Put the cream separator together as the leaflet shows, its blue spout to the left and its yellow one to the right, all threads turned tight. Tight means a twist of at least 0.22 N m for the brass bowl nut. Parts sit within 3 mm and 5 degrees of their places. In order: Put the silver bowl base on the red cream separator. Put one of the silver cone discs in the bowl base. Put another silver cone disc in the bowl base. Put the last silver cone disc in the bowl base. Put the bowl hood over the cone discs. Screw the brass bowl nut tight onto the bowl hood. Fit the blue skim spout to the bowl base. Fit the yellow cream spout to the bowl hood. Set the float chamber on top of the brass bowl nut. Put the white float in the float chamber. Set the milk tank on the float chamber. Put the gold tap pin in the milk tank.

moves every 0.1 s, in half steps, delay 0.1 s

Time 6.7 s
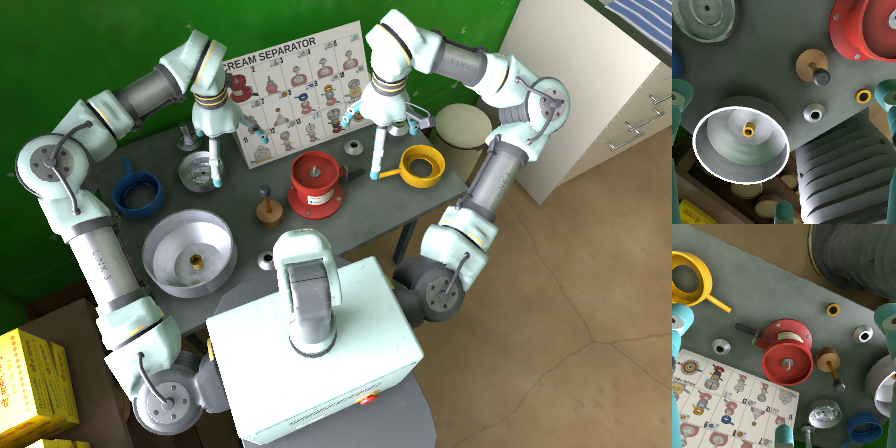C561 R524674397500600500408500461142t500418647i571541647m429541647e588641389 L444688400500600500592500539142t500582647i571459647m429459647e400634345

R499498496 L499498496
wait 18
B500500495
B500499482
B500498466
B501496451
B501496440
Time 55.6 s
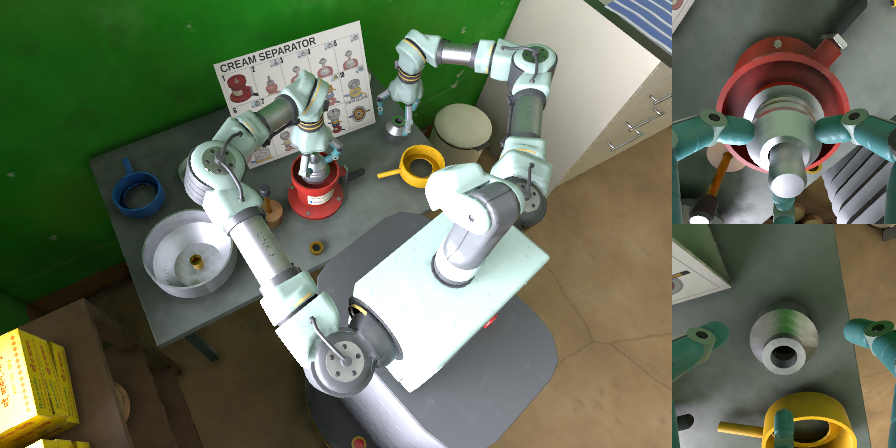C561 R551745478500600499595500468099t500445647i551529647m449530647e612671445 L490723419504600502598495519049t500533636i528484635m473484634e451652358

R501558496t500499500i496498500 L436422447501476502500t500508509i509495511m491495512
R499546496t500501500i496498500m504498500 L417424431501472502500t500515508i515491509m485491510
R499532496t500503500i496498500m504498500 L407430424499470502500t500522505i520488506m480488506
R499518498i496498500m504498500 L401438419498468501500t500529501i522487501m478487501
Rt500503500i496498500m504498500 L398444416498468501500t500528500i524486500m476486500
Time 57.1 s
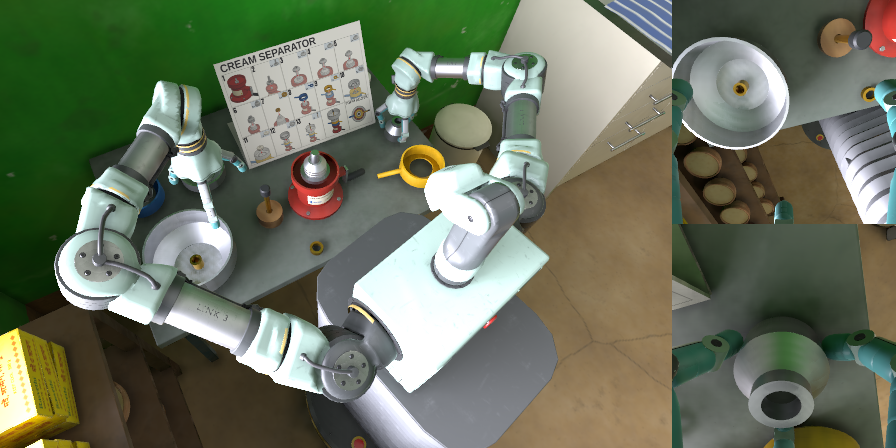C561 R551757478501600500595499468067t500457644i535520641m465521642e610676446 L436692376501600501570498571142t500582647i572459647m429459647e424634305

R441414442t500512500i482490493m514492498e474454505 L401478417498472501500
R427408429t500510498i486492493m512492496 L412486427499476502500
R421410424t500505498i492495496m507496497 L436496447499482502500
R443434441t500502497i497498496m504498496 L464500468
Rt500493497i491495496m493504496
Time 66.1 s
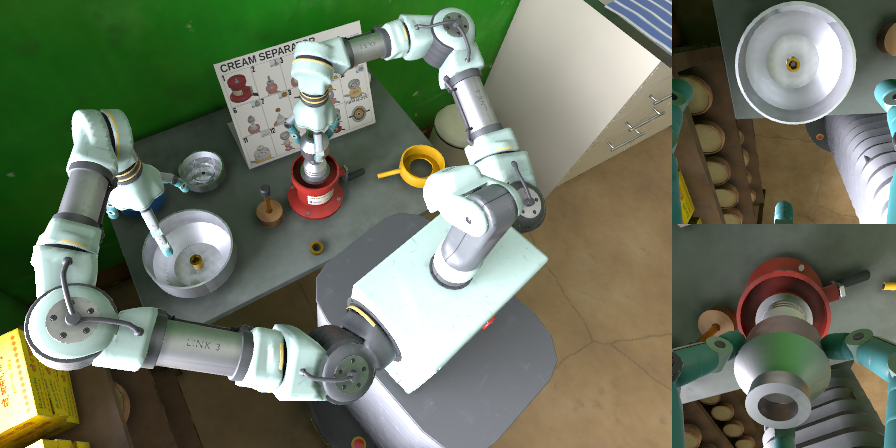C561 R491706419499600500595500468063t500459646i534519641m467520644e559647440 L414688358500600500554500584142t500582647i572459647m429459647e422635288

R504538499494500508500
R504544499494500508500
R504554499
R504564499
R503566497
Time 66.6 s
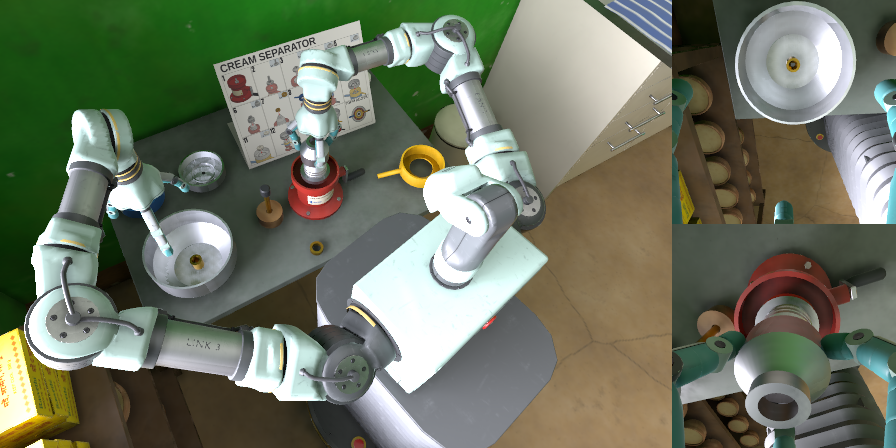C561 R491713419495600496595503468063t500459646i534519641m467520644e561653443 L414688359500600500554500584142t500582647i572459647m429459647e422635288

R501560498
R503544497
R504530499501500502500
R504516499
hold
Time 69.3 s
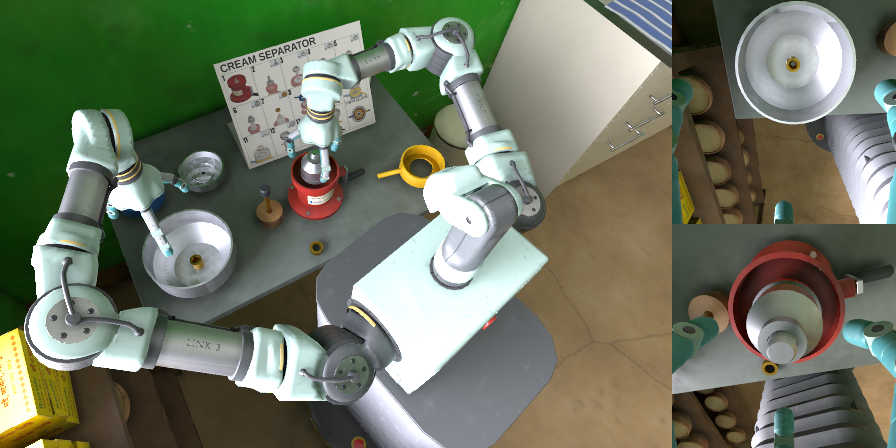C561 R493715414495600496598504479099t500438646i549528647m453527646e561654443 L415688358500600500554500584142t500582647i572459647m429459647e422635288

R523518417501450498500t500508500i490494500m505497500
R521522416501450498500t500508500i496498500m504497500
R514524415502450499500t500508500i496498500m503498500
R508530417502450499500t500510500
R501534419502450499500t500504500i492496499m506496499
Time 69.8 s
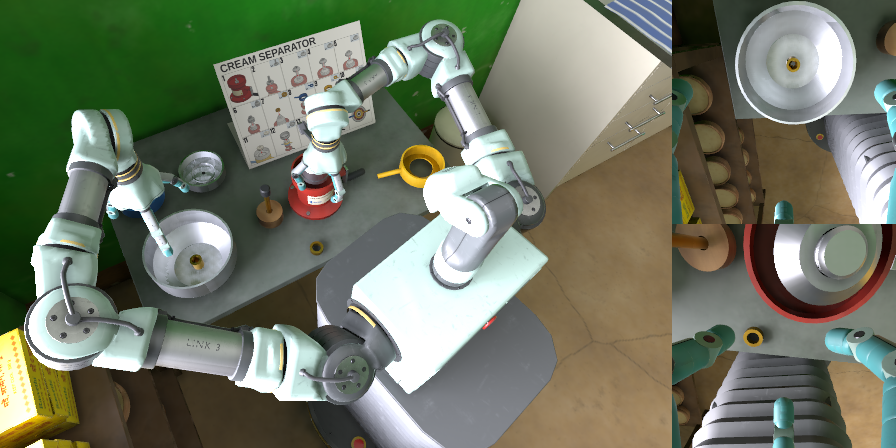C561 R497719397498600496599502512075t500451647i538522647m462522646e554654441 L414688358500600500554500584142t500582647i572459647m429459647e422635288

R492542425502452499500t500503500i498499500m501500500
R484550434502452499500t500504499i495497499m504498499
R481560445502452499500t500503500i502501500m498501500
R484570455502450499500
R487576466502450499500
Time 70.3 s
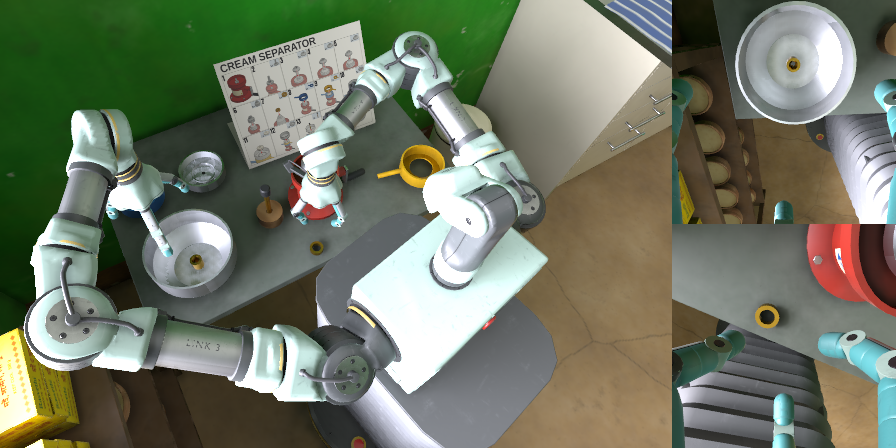C561 R495728383500600498589501545063t500459646i533519646m467519646e541658436 L414688358500600500554500584142t500582647i572459647m429459647e422635288

R491580475502450501500
R495582483502452501500
R499578488502456501500
R500560494502468501500
R501540498
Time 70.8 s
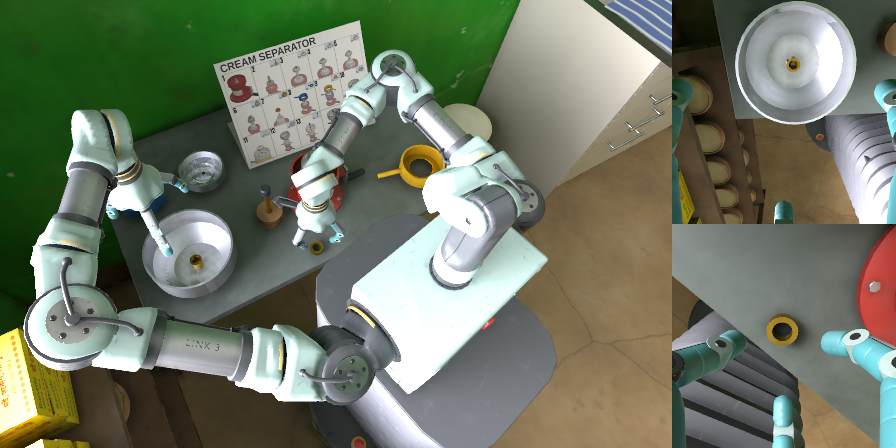C561 R492744378501600500569500572066t500459646i535520646m464520646e533667432 L414688358500600500554500584142t500582647i572459647m429459647e422635288

R502520499501492502500
hold
hold
hold
R502500499t500501500
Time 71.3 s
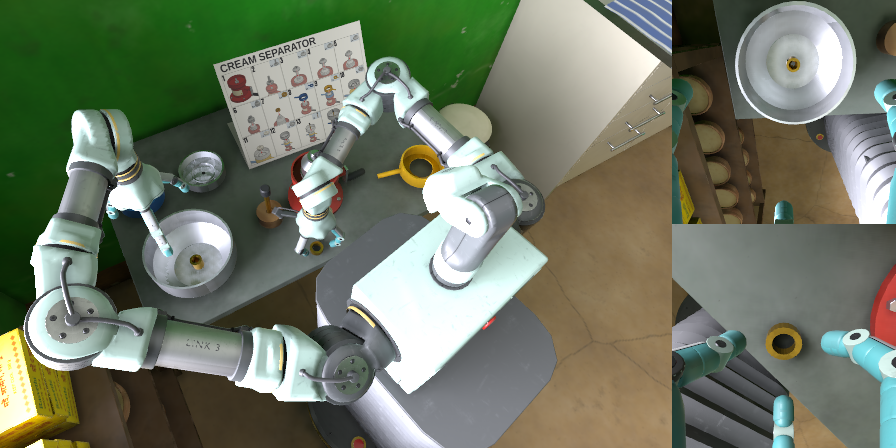C561 R492750378500600500563500578066t500459646i535520646m464520646e532670431 L414688358500600500554500584142t500582647i572459647m429459647e422635288

R502510499t500505500i496498500m504498500
R502524499
R502538499t500505500i496498500
R502544499t500505500i496498500m504498500
R504542499t500505500i496498500
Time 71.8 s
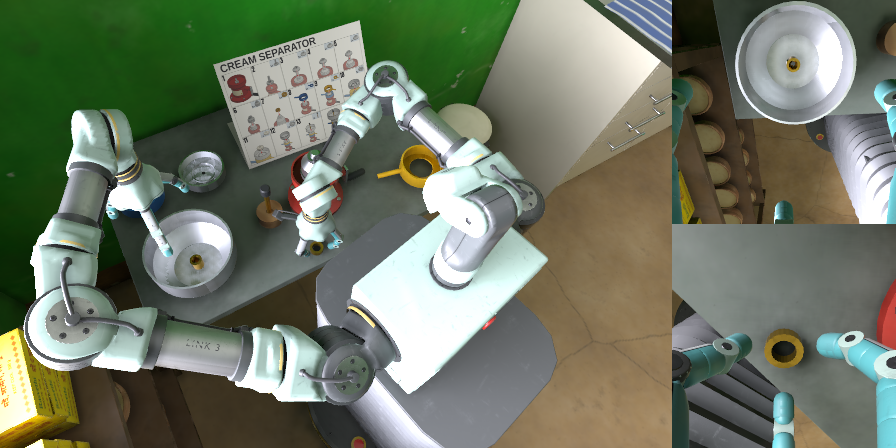C561 R492754378500600500563500578057t500464647i532519646m468518646e531672431 L414688358500600500554500584142t500582647i572459647m429459647e422635288

R502532499t500505500i496498500m503498500
R502518499t500505500i496498500m503498500
Rt500505500i496497500m503498500
Rt500505500m503498500
Rt500505500i497498500m503498500
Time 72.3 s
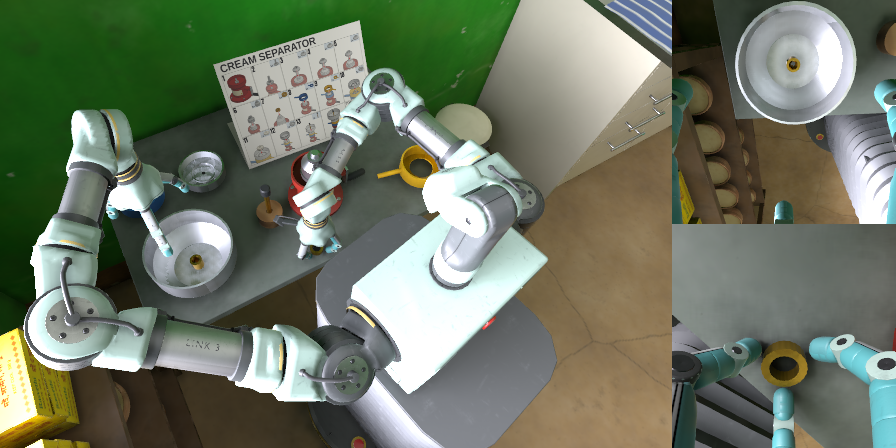C561 R492760378500600500563500578044t500472646i526515646m472516646e531677431 L414688358500600500554500584142t500582647i572459647m429459647e422635288

Rt500505500i496498500m503498500
Rt500505500i496498500m503498500
Rt500505500i496498500m503498501
Rt500505500i496498500m503499501
Rt500505500i496498500m504498500
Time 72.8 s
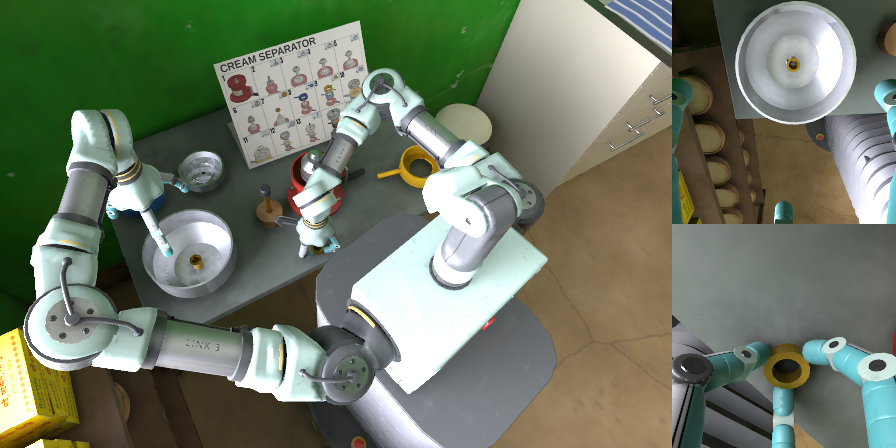C561 R492760378500600500563500578033t500479647i522513646m476513647e531677431 L414688358500600500554500584142t500582647i572459647m429459647e422635288

Rt500501499i499499499m502499499
R504492501t500506497i493495497m508496497
R504480501t500510495i487492494m514492494
R502458499t500511495i486492493m514492493
R502436499t500509496i488494495m511493495
R502410499i489494495m511494495
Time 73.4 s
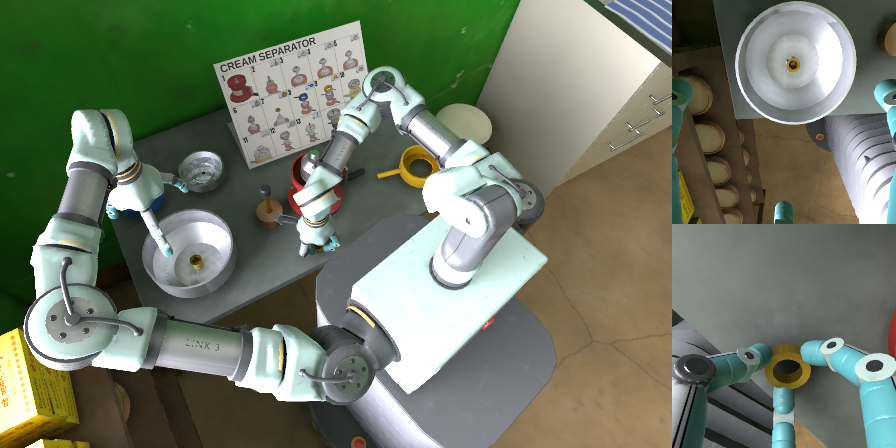C561 R492757378500600500563500578029t500481646i520512646m478512646e531675431 L414688358500600500554500584142t500582647i572459647m429459647e422635288

R502388499
R504376499i488493495m512494495
R504374499t500510495i486492493m513493494
R504386499t500512495i485491493m515492493
R504404499i484491492m516491493
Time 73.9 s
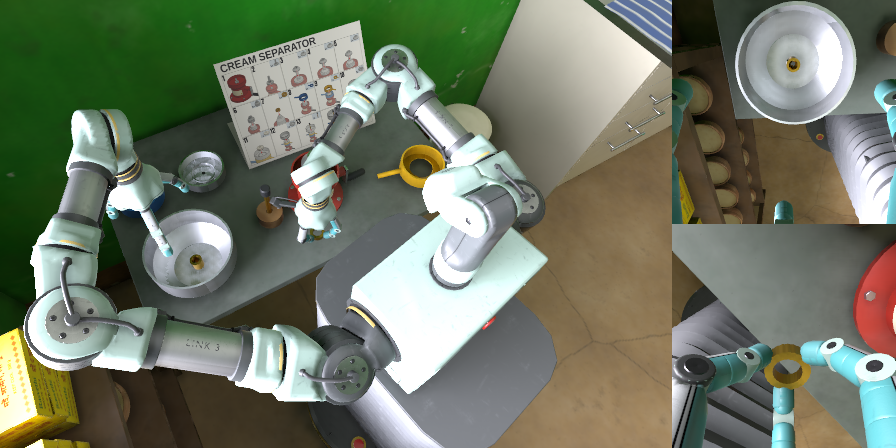C561 R492737378500600500563500578029t500481646i520512646m478512646e534660431 L414688358500600500554500584142t500582647i572459647m429459647e422635288

R504432499
R502456499
hold
hold
hold
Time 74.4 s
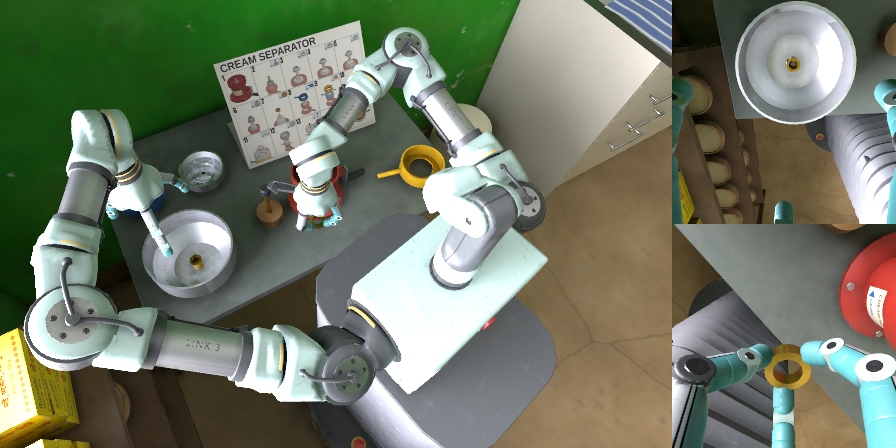C561 R492723378500600500563500578028t500481646i520512646m478512646e536651430 L414688358500600500554500584142t500582647i572459647m429459647e422635288

hold
B500500499
B502502491
B505505476
B508507459
B511509446
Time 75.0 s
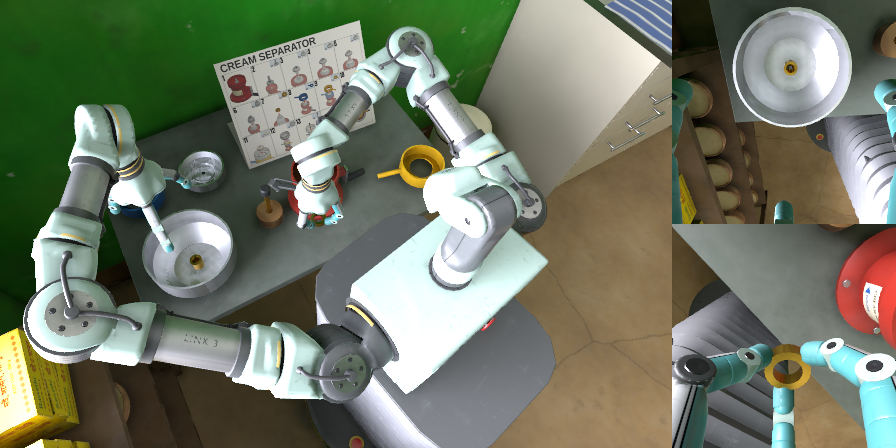C561 R493723379500600500565500576028t500481646i520512646m478512646e538651431 L415688362500600501557500582142t500582647i571459647m429459647e420635292

B513511437
B514512432
B513512432
B512511437
B510510448
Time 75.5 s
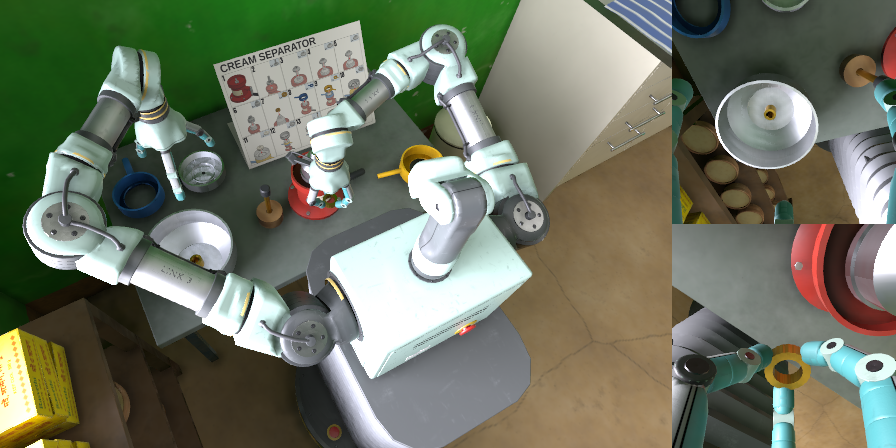C561 R500723393500600500581500559028t500481646i520512646m478512646e557651433 L420688395500600500574500567142t500582647i572459647m429459647e410635325

B507507462
B504504479
hold
hold
hold
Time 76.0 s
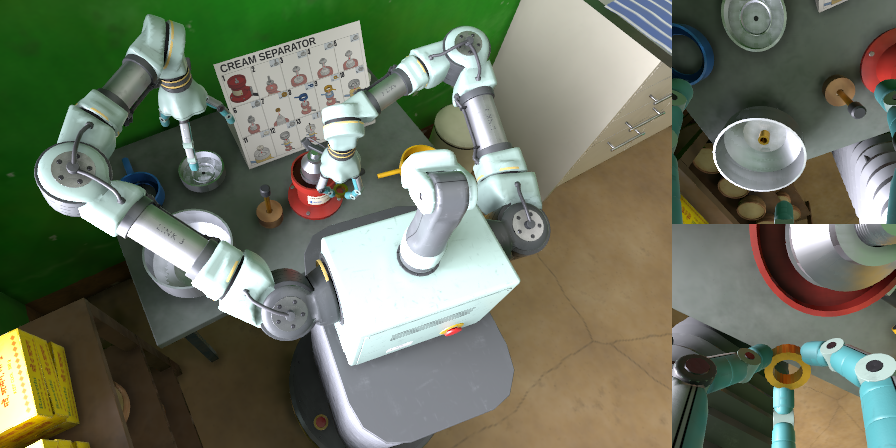C561 R506723399500600500587500549028t500481646i520512646m478512646e566651431 L426688410500600500582500558142t500582647i572459647m429459647e407635342

hold
hold
R501478502500488500500 L518510505495496489500
R499458504500474500500 L536522509490492478500
R493440512500462500500 L554536514485490467500
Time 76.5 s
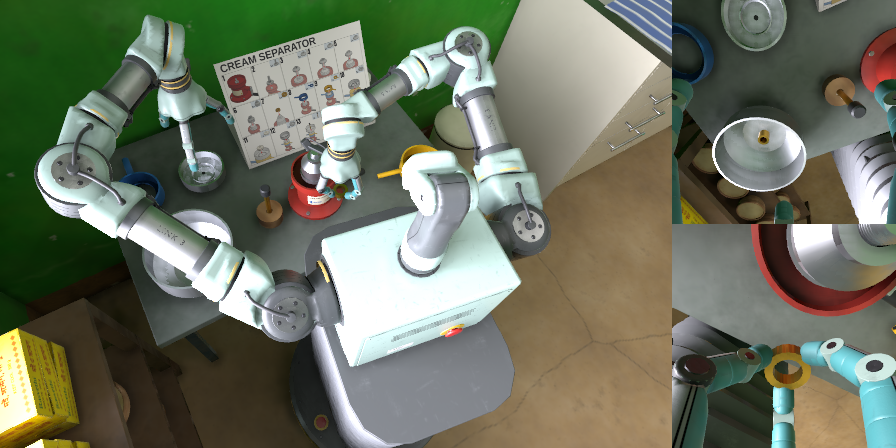C561 R506723399500600500586500550028t500481646i520512646m478512646e566650431 L427689410501600500581499558142t500582647i572459647m429459647e407635342

R487436520500456500500 L562544516483488461500
R479440531500454500500 L567546519482486457500
R473444538500452500500 L567548519484486455500
R467452546500452500500 L567548519483486453500
R464460551501450502500 L567550519485486452500
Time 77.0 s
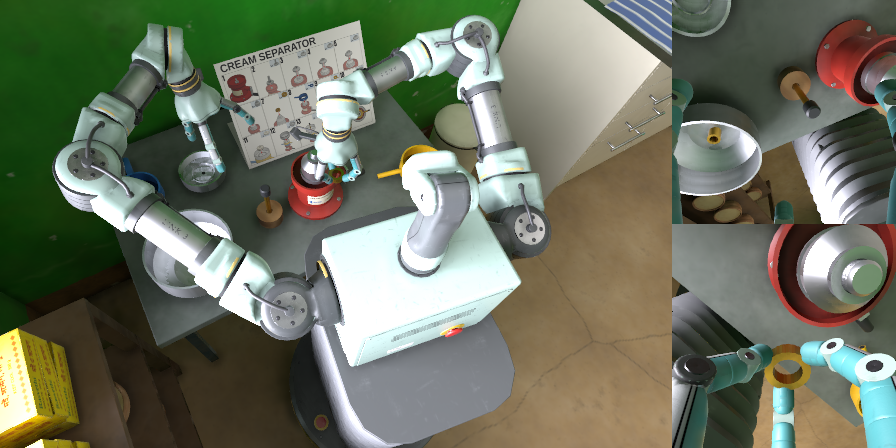C561 R502711403501600500569500573028t500481646i520512646m478512646e567642429 L439697413527596490574486565142t500582647i571459647m429459647e407644350

R463468554501450502500 L567552517485484452500
R463476556501452502500 L567552517487484454500
R463486556500452500500 L567554517487484454500
R464496551502456499500 L567554517489486453500
R475506538502468499500 L565556518489486451500
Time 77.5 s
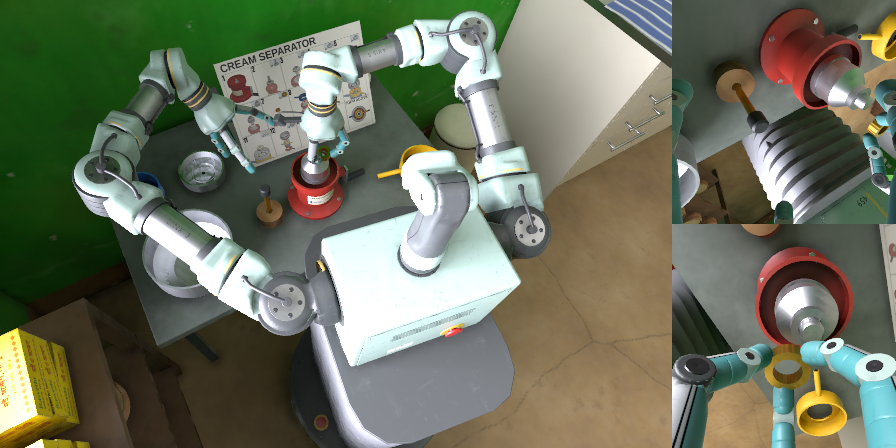C561 R494706414500600500540500591028t500481646i520512646m478512646e563639426 L453708417558580485560471575142t500582647i571459647m429459647e406659356

R485510523 L564556516491486451500
R496508509501492502500 L560558515491484453500
R501504502 L555556512493486458500
L539544508496490470500
L526530503
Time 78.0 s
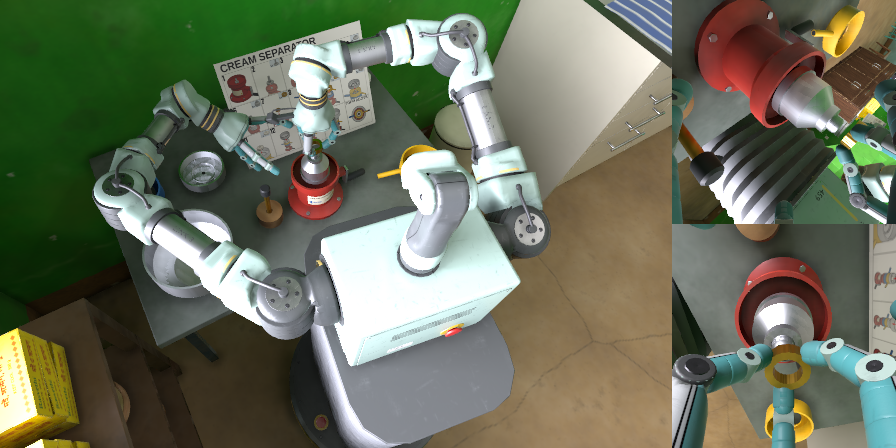C561 R490707420500600500527500596028t500481646i520512646m478512646e560640426 L466719421582556487541459582142t500582647i571459647m429459647e406677359

hold
hold
L504500499
hold
hold
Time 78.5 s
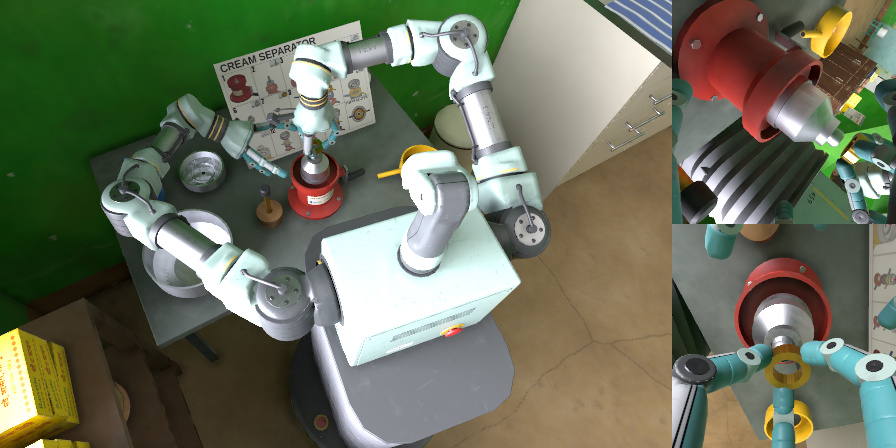C561 R490707419500600500527500596028t500481646i520512646m478512646e560640426 L469723422586550489536457583142t500582647i571459647m429459647e406682359

hold
hold
hold
Ri483492492m516492493 L508496498
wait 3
L504496499
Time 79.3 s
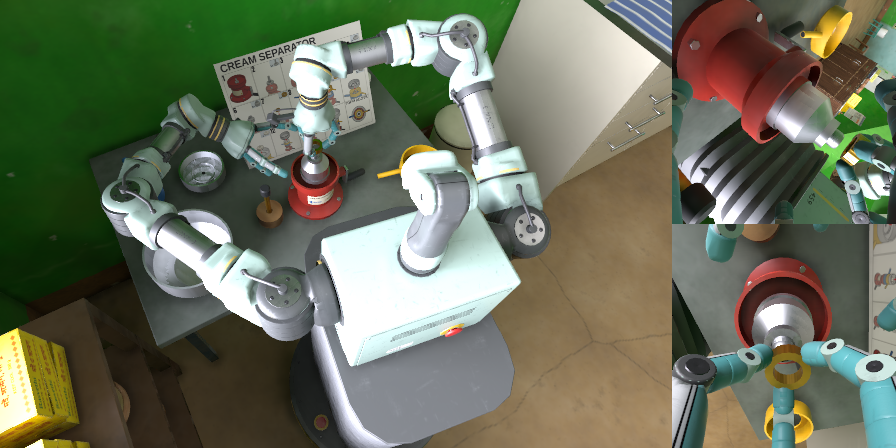C561 R490707419500600500527500596028t500482646i520512646m478512646e560640426 L469723422586550489536457583142t500582647i571459647m429459647e406682359

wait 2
Li507496496m499499499
Li510494494
Li510494494
Li510494493m500500499
Li510494493m501501500
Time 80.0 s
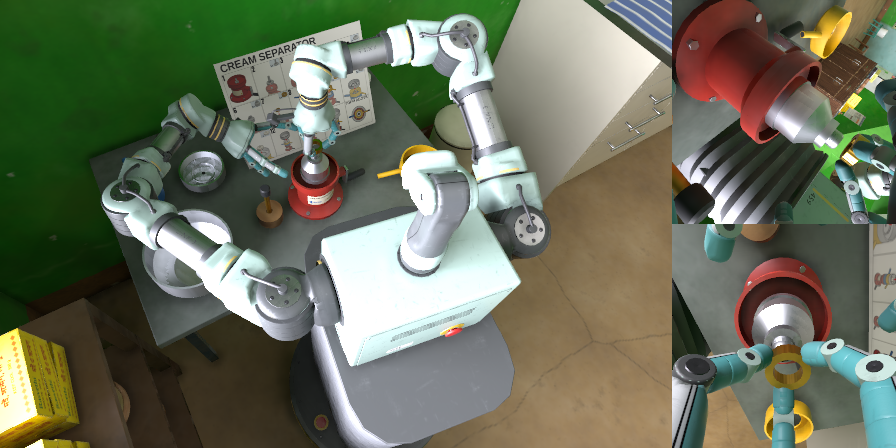C561 R490707419500600500527500596028t500482646i520512646m478512646e560640426 L469723422586550489536457583142t500582647i581453642m428458646e406682359

Li509495493m502501500
Li507496493m503502500
hold
Li506496494m503502500
Li507496493m504502501
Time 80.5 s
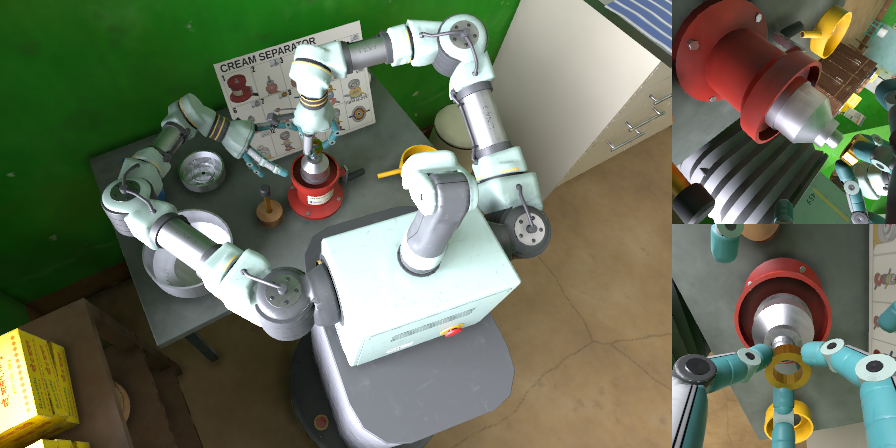C561 R490707419500600500527500596028t500482646i520512646m478512646e560640426 L469723422586550489536457583142t500582647i591447633m432461646e406682359

Lm504503501
Lm504503501
Lm504502500
Rt500511495i484491492m517493492 Lm503502500
R501502496t500508496i487492493m514494494 L512504497m505502500
R500512492502500499500t500507497i489494495m512495495 L529514494
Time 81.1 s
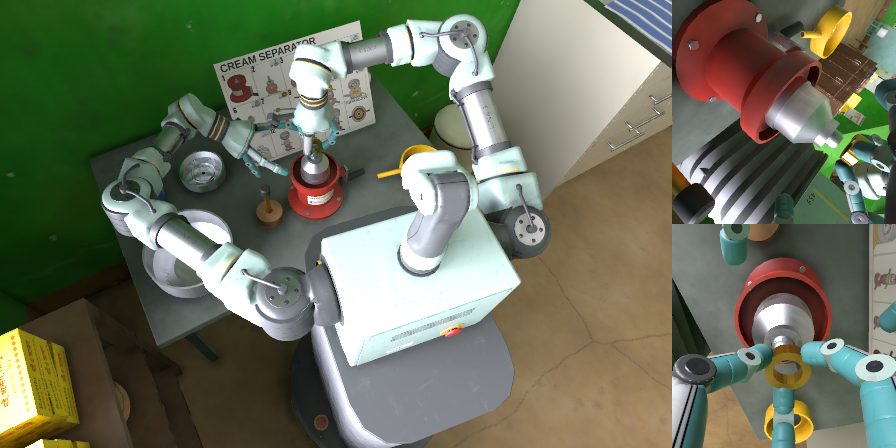C561 R490707419500600500527500596028t500482646i520512646m478513646e560640426 L469723422586550489536457583142t500582647i597444628m439465647e406682359

R499520490t500506498i490495496m510496496 L549526491e509516512
R500520492t500505498i490496496m509496496 L565534488e512524513
R501516496i491496496m509496497 L571538487500498500500e512524513
Rm508497497 L571536487
Rt500505498i492496497 L561532488
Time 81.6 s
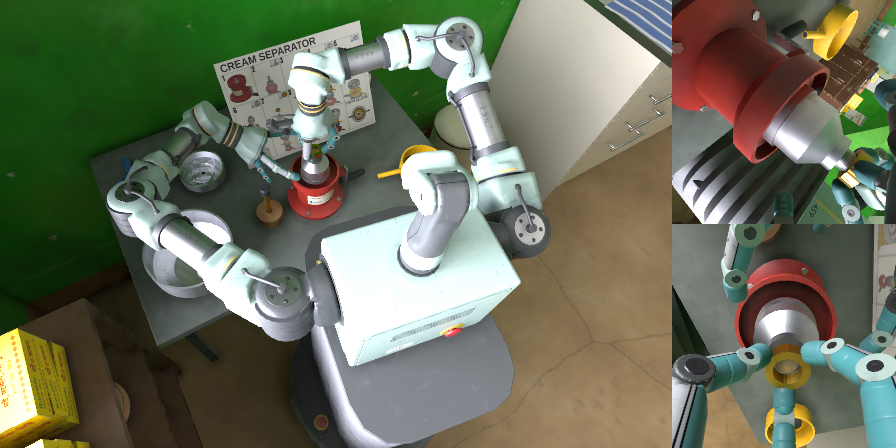C561 R490711418500600501527499596029t500481646i520512646m478513646e559642426 L478728421586550489536457583142t500582647i597444628m442466647e407685361

L547524491
R501498498i491496497m509496497 L531516494
hold
hold
L506498498
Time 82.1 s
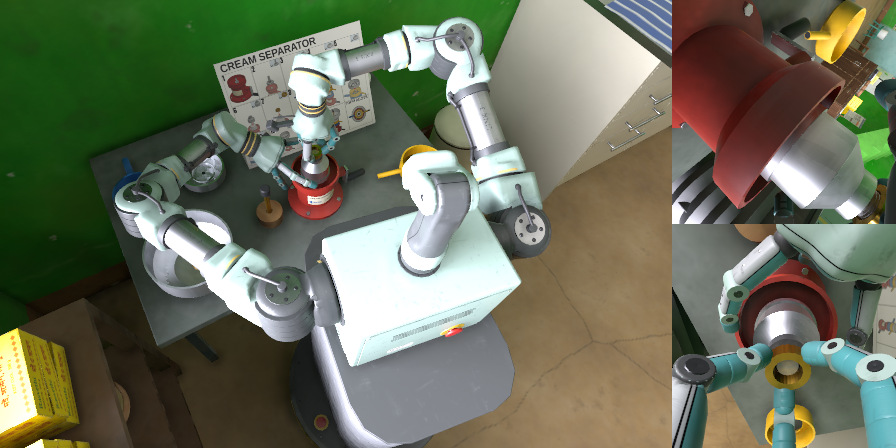C561 R490711418500600501527499596030t500481646i520512646m478513646e559642427 L487733420586550490535457583142t500582647i597444628m442466647e409689362

hold
hold
Lt500507497m508505500
Lt500502498m521512501
Rt500504498i492496496m508496497 Lt500494502m521512501
Lt500469510m517510501
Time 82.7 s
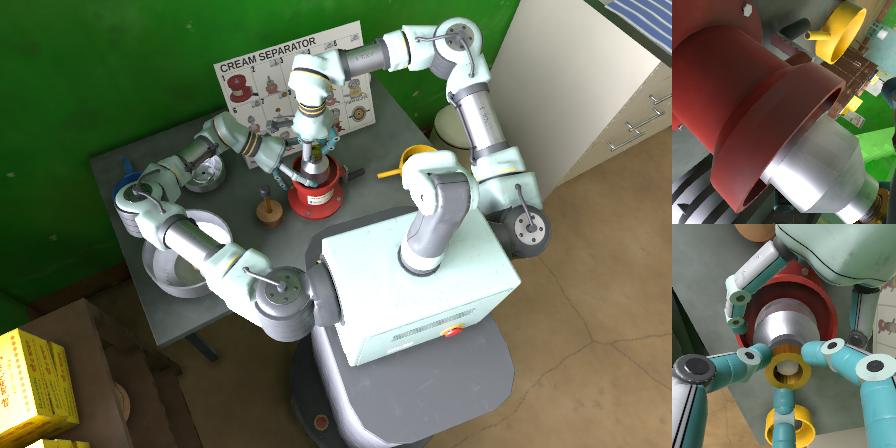C561 R490711418500600501527499596030t500481646i520512646m478513646e559642426 L487734420586550490535457583142t500585645i597444628m454473648e409689362

Lt500469509m515509500
Rt500505498i490495496m510495496 Lt500469506m516510499
Rt500507497i488494495m512494495 Lt500482501m517512497
Rt500508497i487494495m512493495 Lt500487500m518513495
L501500502500500500500t500484499m519514494
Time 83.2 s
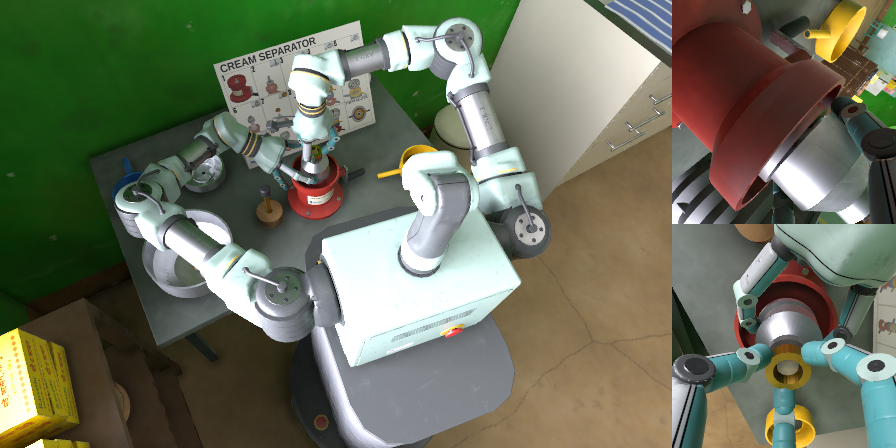C561 R490711418500600501527499596029t500481646i520512646m478513646e559642427 L487733419586550490535457583119t500551655i597444628m466479649e409689362

L500500500t500479498
Rm512494495 Lt500474497
Rt500507497i488494495 Lt500469496
Ri489495496m511495496 Lt500467495
Lt500466494
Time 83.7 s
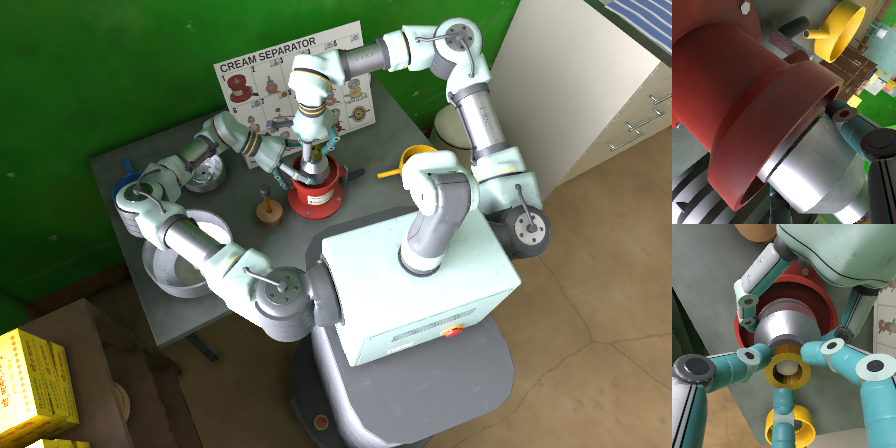C561 R490711418500600501527499596029t500481646i520512646m478513646e559642427 L487733420586549489535457583117t500545655i597444628m465475649e409689362

R502498499500512500500
R502498499502534499500t500506498i490495496m510495496 L501504496
R501498502502570499500i490496496 L501506496
R501498502500604500500
R499500504500632500500m509496497 L501508496
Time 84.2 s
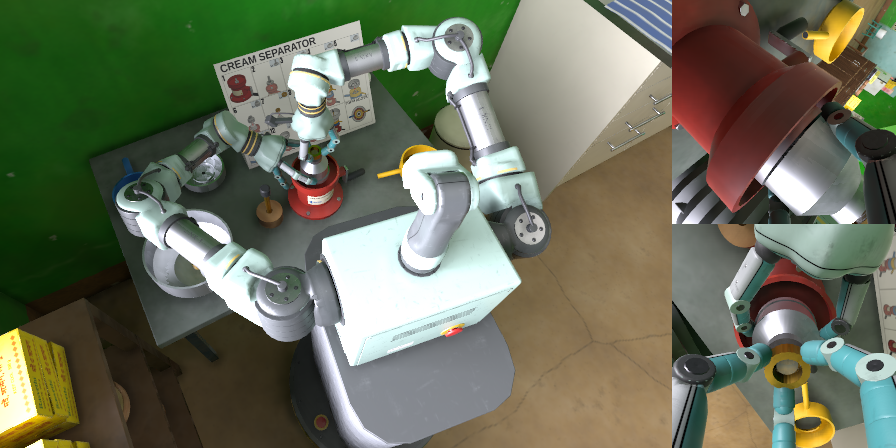C561 R490711418501600501548499588029t500481646i521512646m478513646e559642426 L487733420586549490535457583117t500542655i597444628m464473649e409689362

R499500504500646500500t500506498i490497496m508496497
R502500506500650500500t500505498
R502500506500652500500i491497497
R504498505500652500500
R504498505500654500500
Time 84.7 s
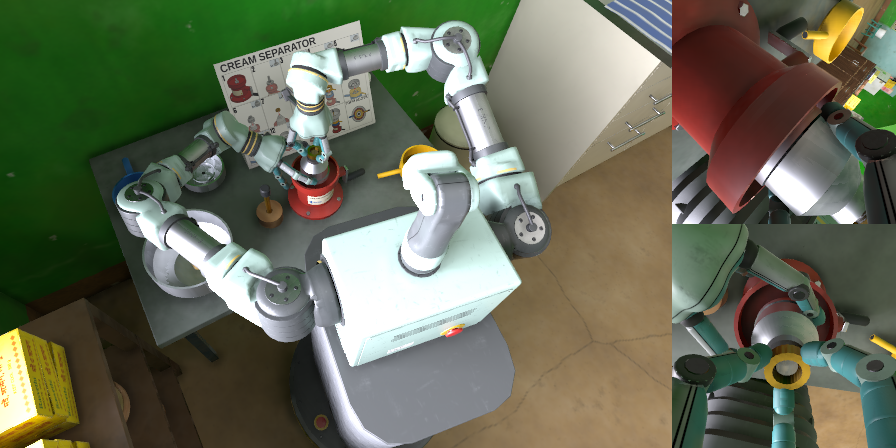C561 R489711419501600500600499508029t500481646i520512646m478513646e558645427 L487733420587549490534457583117t500542655i597444628m464473649e409689363

R505498505500654500500e505526511
R507500504500654500500
R509500504500654500500
R509500502500654500500
R508498500500654500500
